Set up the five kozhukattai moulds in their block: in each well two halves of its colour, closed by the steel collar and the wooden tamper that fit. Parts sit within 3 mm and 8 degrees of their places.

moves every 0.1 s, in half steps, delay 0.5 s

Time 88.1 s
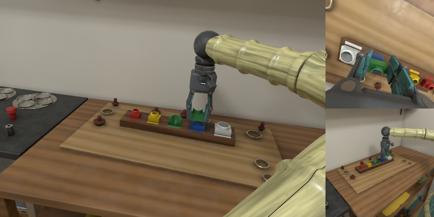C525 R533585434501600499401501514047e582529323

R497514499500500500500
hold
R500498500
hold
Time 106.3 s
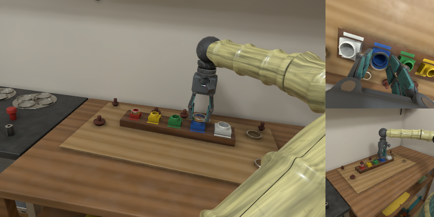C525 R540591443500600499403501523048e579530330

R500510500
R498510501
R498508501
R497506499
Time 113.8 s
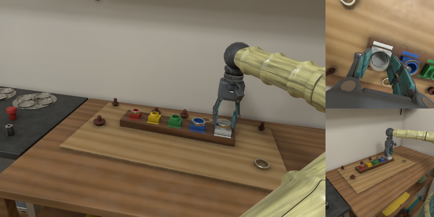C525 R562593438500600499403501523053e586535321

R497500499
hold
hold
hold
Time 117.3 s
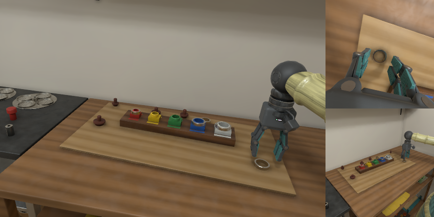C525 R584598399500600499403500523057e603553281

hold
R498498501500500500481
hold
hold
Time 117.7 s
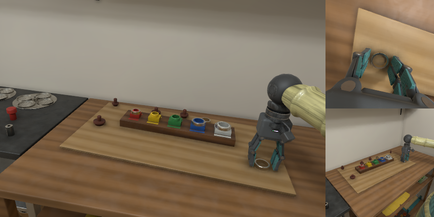C525 R584606399500600499403500523058e603556281

hold
R497488499
R498470501500500500494
R488446508
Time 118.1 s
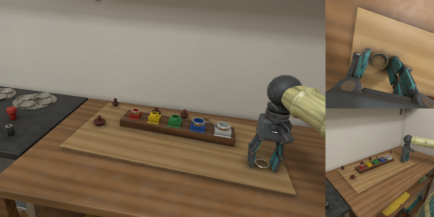C525 R584606399500600499403500523051e603556281

R472426520
R450424533e481450543
R432434547e476448556
R421452556e471446568
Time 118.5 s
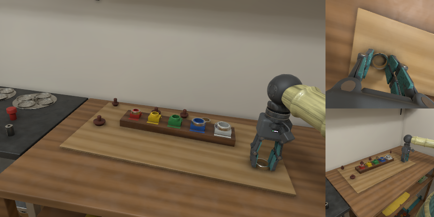C525 R584605399500600499403500523043e603556281

R416468561e468450571
R415482564e466456572
R413490563e464460571
R411492564e460462573
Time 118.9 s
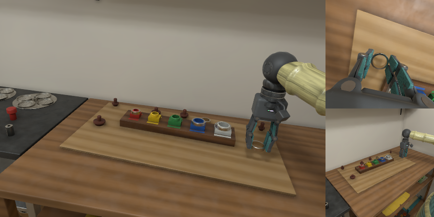C525 R577590404500600499403500523043e601548286

R411496564e457468577
R414498564e456472575
R414502564e452474575
R411500564e448476576
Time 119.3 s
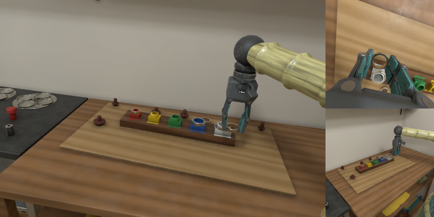C525 R559584418500600499403501523043e594537302

R411502564e447482575
R421508556e451488568
R432522549e457496559
R454528534e473504540
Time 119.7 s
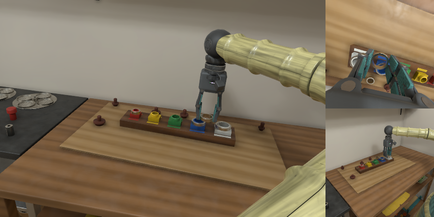C525 R541584432500600499403501523043e584529318

R481530516
R497522504
R501510497
hold
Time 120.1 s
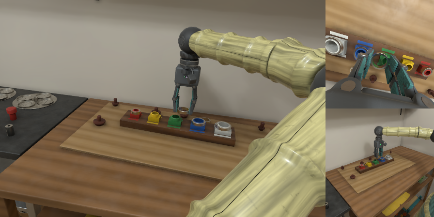C525 R522585445501600499403501523043e573525335

hold
hold
hold
hold
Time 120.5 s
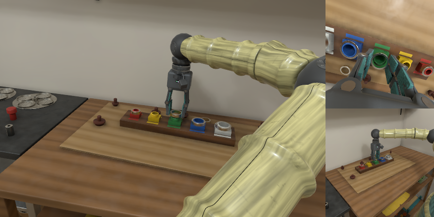C525 R518591448500600499403500523043e569526340

R500500500
R502500499
hold
hold
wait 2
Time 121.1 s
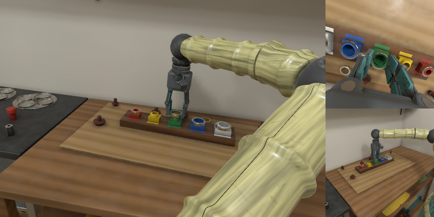C525 R518591448500600499403500523043e569526340

R498502501
R496506500
R496510500
R498510501
R500510500
R500510500
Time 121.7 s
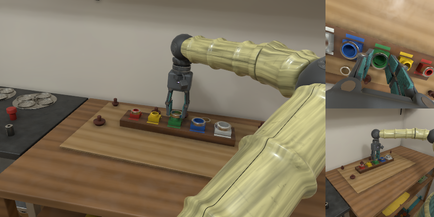C525 R519591448500600499403500523043e570526340

R499508498
R497508499
R498506501
hold
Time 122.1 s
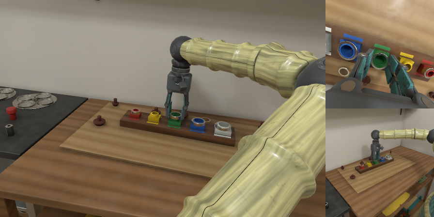C525 R518593448500600499403500523043e570527340

hold
R499502498500500500510
hold
hold
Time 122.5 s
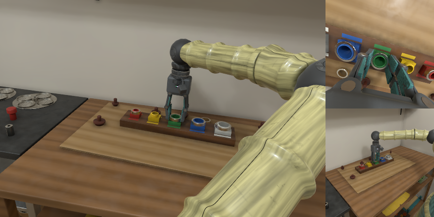C525 R518595448500600499403500523043e570527341

hold
R500498500
R500484500
R500466500e497494499
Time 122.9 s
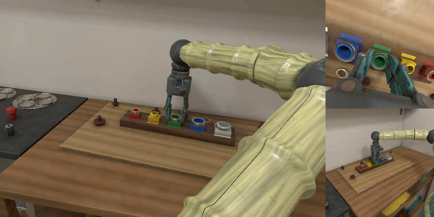C525 R518595448500600499403500523047e570527341

R513462509e498496501
R538470524e497500504
R566484539e498508510
R584494548e497516517
R591502554e494520521
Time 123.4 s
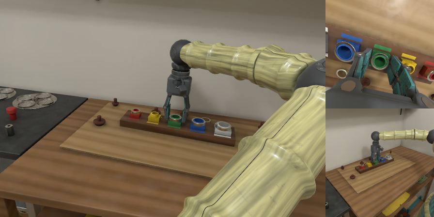C525 R518595448500600499403500523053e570527340

R591506554e493524526
R582512549
R568520543
R545526529
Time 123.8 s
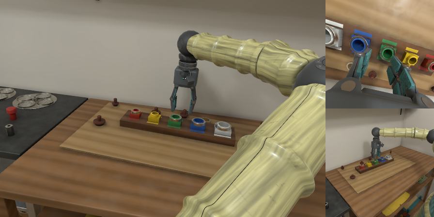C525 R526588453500600499403500523053e569527341

R522526514
R509518505
hold
hold
